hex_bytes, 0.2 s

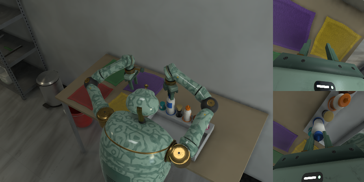R 120 1182 1153, 0 100 1, 31 1 -95, 29. L -116 1233 1328, 11 99 -6, -46 0 -89, 50. Base. Camera 1379, -6 70 72, 100 8 0

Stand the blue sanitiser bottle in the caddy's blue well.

7FF7FF810800800800C6A8008008008008008008B0800800800
